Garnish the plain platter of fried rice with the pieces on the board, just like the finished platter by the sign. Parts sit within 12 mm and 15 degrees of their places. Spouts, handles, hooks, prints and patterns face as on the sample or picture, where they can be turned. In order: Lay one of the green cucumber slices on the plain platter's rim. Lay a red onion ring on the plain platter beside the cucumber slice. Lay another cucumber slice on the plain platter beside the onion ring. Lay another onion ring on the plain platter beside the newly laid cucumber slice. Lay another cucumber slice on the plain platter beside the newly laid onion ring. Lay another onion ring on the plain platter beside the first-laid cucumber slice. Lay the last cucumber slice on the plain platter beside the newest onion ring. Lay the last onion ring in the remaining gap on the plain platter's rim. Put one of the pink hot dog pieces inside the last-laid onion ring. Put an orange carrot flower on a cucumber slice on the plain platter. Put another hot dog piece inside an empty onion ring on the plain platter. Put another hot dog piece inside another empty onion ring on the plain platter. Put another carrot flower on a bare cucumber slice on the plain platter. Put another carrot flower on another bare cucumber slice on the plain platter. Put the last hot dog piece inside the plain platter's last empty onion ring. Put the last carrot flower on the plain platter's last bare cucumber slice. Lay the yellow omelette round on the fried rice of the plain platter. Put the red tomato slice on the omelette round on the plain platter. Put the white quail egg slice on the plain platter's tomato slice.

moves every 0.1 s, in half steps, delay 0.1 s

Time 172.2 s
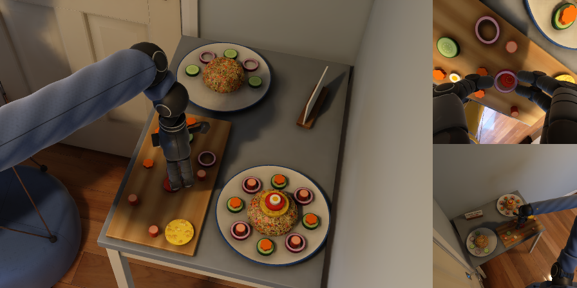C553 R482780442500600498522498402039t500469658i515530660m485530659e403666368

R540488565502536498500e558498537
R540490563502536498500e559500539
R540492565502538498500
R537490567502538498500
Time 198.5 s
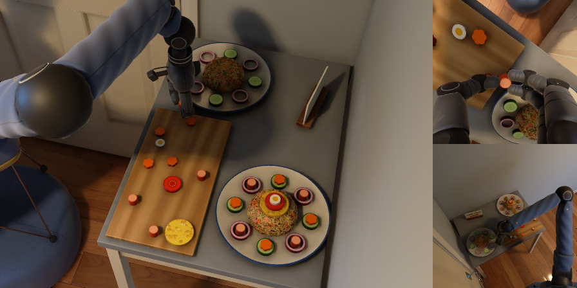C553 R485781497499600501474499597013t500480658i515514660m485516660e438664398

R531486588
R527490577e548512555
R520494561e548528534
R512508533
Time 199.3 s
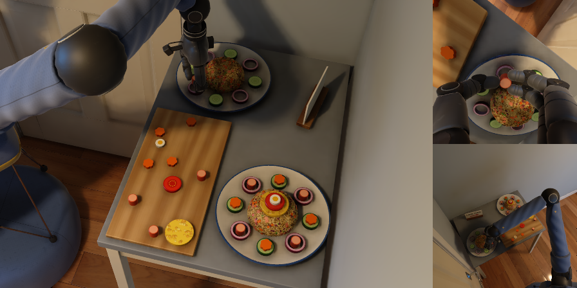C553 R492782517499600501474499597013t500480658i515514660m485516660e450662420

hold
R496510501
R495524503
R496526501
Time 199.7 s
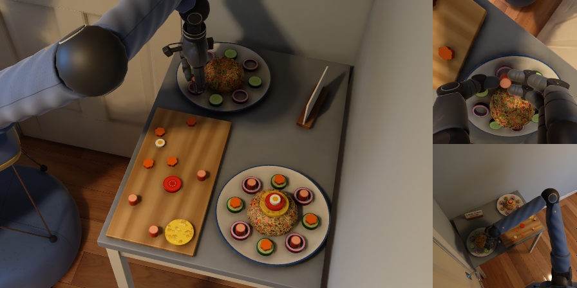C553 R492785518499600501474499597013t500480658i515514660m485516660e451663420

R498520502
R498508502
hold
R496498499
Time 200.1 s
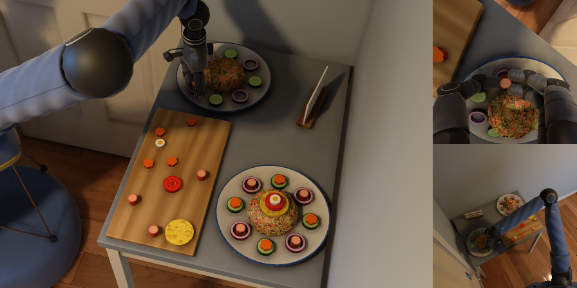C553 R492788518499600501474499597013t500480658i515514660m485516660e452664420

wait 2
R498496502
Rt500501500m500498499
R498498502t500501500m500499500
R498500500t500498500i500502500m500502500
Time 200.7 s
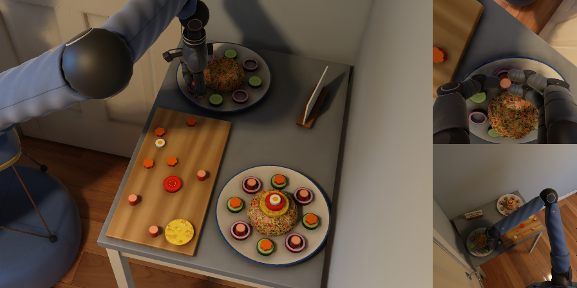C553 R492788518500600501474499597013t500480659i515514660m485516660e452665420

Rt500497500i500503500m500503500
Rt500496500i500505500m500504500
Rt500494500i500509500m500507500
R498490502t500497500
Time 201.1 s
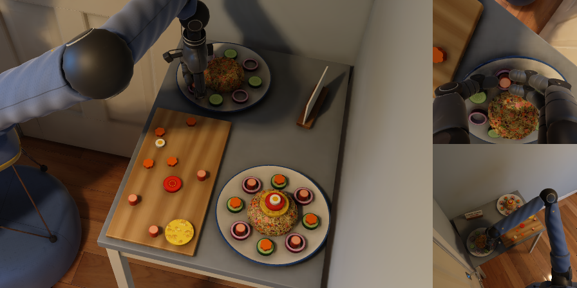C553 R492789518499600501474499597019t500477659i515517660m485519661e452665420

R498478502
R492468490500504500500
R482462470502512500500
R471464443502522500500
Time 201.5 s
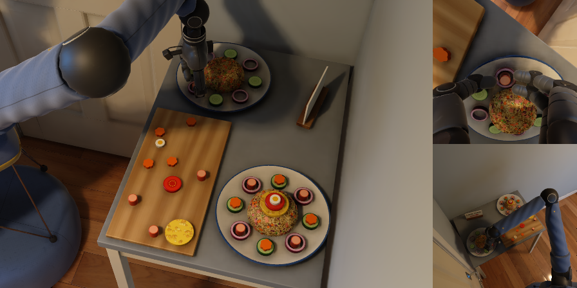C553 R492785517500600501476499597028t500474659i515524660m485525661e451663419

R462468419502530500500
R456474405504536501500
R454480398504538501500e459558375
R454486405502536500500e462564388
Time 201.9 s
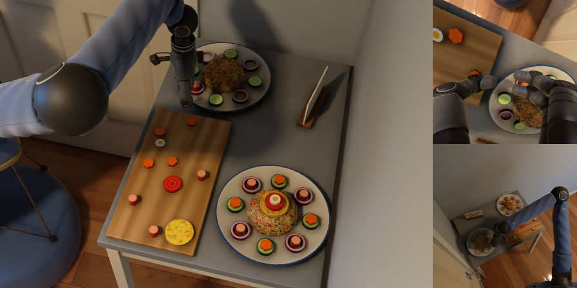C553 R484778498500600505500495600029t500474659i515525660m485525661e440672391

R459490414500534500500
R461492420500530500500
R465494431500526500500
R471496445500522502500
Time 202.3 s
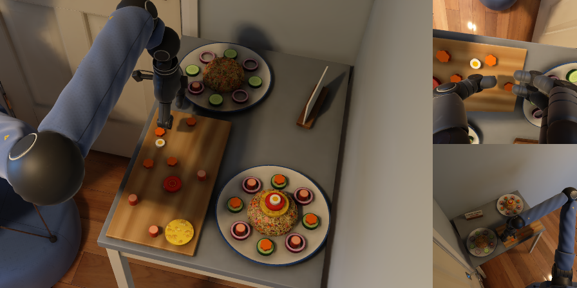C553 R476777482502600507521493598029t500474659i515525660m485525661e433682375

R475496452500520502500
R475498452500518500500e472540457
R475498452498518500500e460520459
R475496452500518500500e450510463
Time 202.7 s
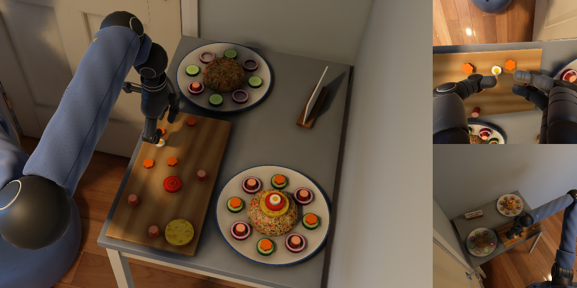C553 R471776470503600509535491593029t500474659i515525660m485525661e428693363

R475498452500518500500e447512460
R477498452500518500500e444506464
R475504452500518500500e431494467
R474510450500520498500e414480470
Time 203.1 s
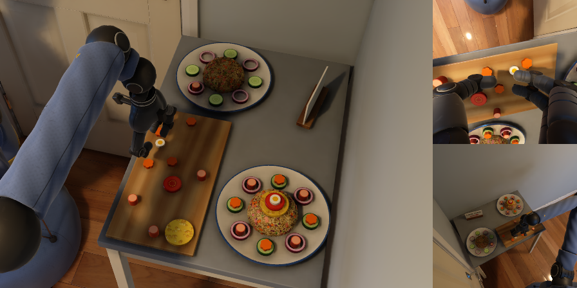C553 R466777460505600509548490587029t500474659i515525660m485525661e416695354

R476514456500518498500e421476479
R486518477e453480492
R497518495e484490501
R500510502
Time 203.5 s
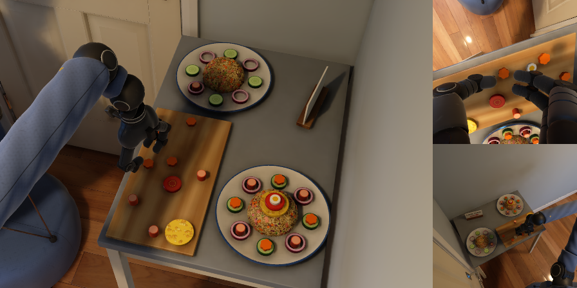C553 R462780451506599509557489581029t500474659i515525660m485525661e401690350

hold
hold
R496518501500504500500e495490505
R495540503500510500500e490476510
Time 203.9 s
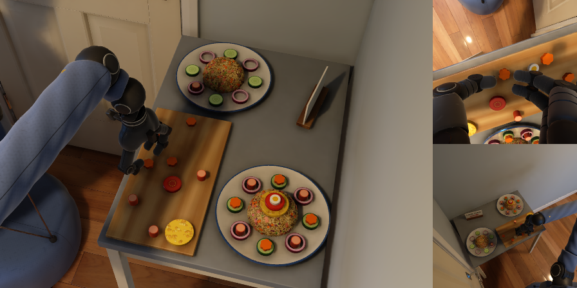C553 R462782451506599509557489581029t500474659i515525660m485525661e401689350

R496540501e490478510
R498524502e491486504
R498510500
hold
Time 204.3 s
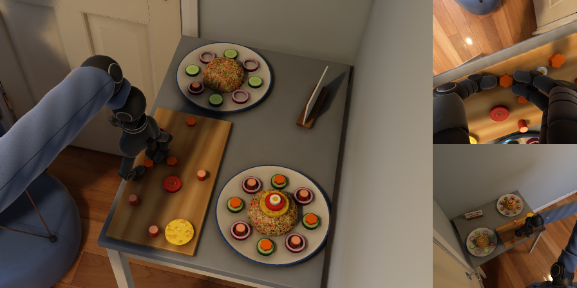C553 R462789452506599508561490579028t500474658i515525660m485525661e400684353

hold
hold
R500500502t500505501i500495500m500494499
R501498504
Rt500505501i500495500
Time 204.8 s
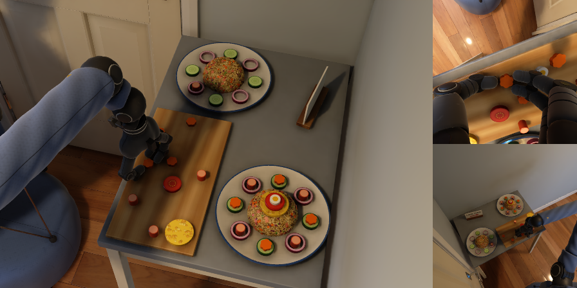C553 R462790451506599508561490579023t500477658i515522660m485522660e399683353

Ri500495500m500495500
Rt500497501i500495500m500499500
Ri500495500m500501500
Rt500499500i500500499m500499500
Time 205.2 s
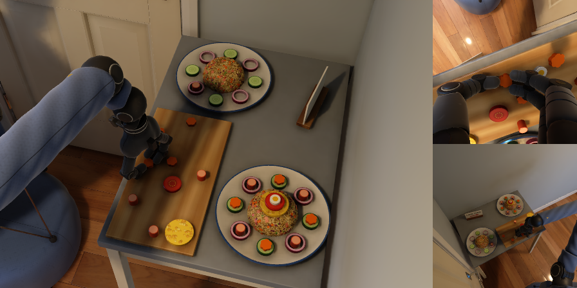C553 R462790452506599508561490579016t500479658i515517660m485519660e400683353

Rt500501500m500498500
Rt500502500i500501499m500497499
Ri500499500m500498499
hold
hold
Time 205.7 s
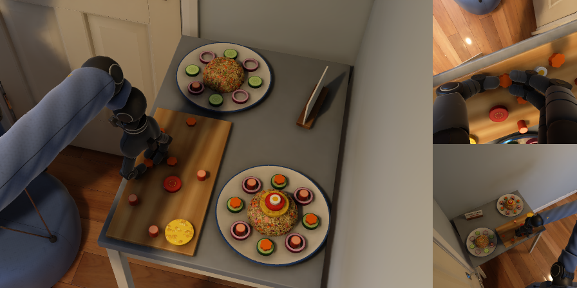C553 R462790452506599508561489579016t500479658i515517659m485518660e400683353

R498490502
R497480504
R502468519
R510462539
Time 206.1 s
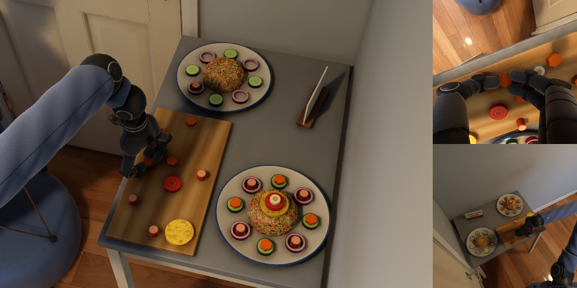C553 R462787452506599508561489579016t500479658i515517660m485518660e399683353

R517468557500502500500e554496527
R520474570500504500500e566492538
R521480574e562478548
R521480576500502500500e564482548
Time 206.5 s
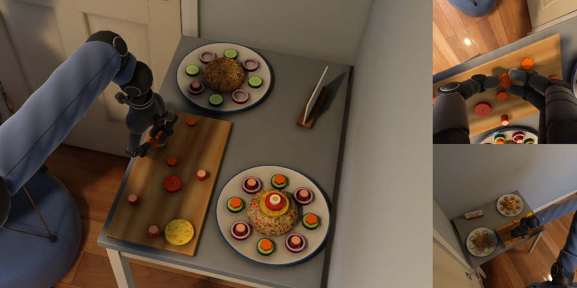C553 R467781465507599508562490578016t500479658i515517660m485518660e409679361

R521484574e559486549
R524488579502502500500e551472558
R525486585502504498500
R526486589502504498500
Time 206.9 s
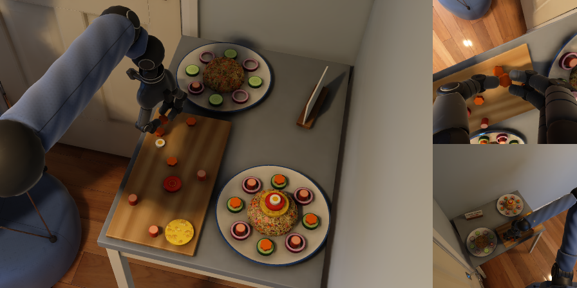C553 R473778484506600507564491576016t500479658i515517660m485518660e423667380

R528488594
R529490596502502498500
R529492596502504498500
R529494596
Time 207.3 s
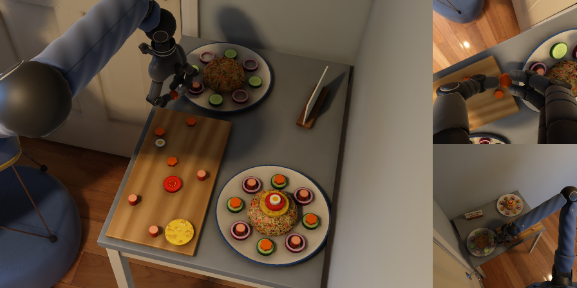C553 R478777502507600507565491575016t500479658i515517660m485518660e431660395

R529494596504502499500
R529496594502504498500
R529500594
R527506585502502498500e551512568
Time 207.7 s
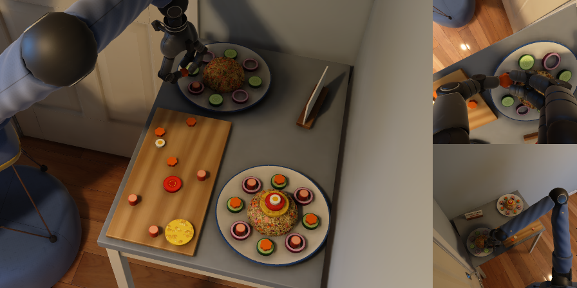C553 R485777523507600506567491574016t500479658i515517660m485518660e439653417

R522512570e565542540
R514518540502502498500e558552514
R505520515i500498499e542544496
R498514502e525528489
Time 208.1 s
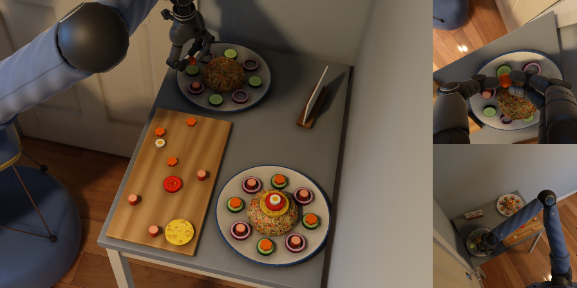C553 R490781535507600507568490573016t500479658i515517660m485518660e450658429

hold
hold
hold
hold
hold
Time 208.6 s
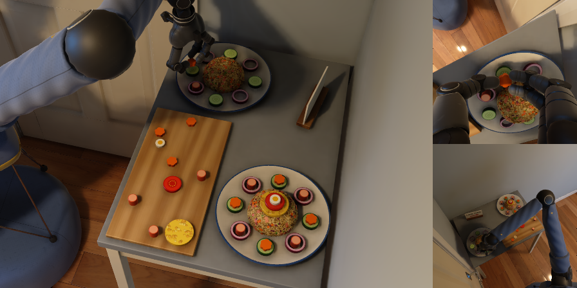C553 R489782535508599507568489573016t500479658i515517660m485518660e453661428

hold
R496496499
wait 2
R500512502e522528492
R500526502e537546489
R500530500e532540492
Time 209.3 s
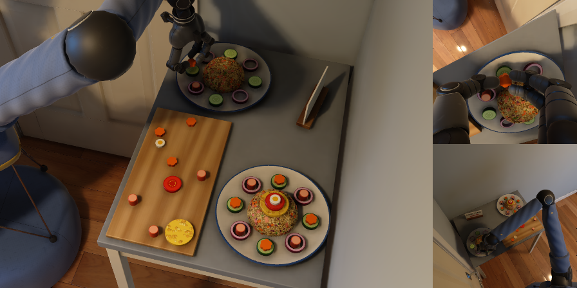C553 R489783535508599507568489573016t500479658i515517660m485518660e454663427

R498522502e519522498
R498508502500500500500e508510500
hold
R498498500
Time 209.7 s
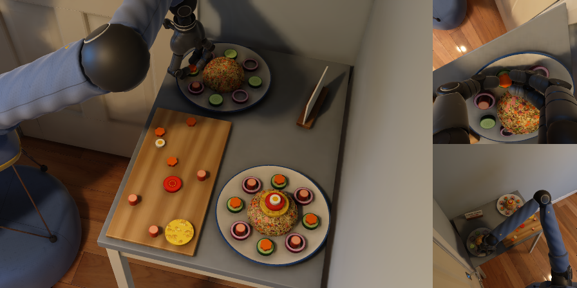C553 R490788535507599507568490573016t500479658i515517660m485518660e458668427

hold
Rt500501500m500499500
Ri500499500
R498496502t500499500i500501500m500501500
Rt500498500i500502500m500502500
R498494502t500496500i500504500m500504500
R496486499t500496500i500504500m500504500
R495474497t500498500i500504500
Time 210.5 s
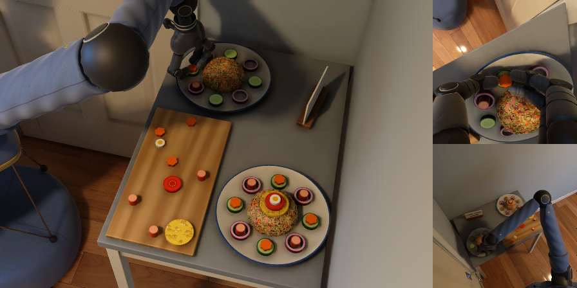C553 R490788535507599507568490573020t500477658i515519660m485520660e458668427

R492464480i500503500m500502500
R486458460
R475462432500500502500
R469468412498502502500
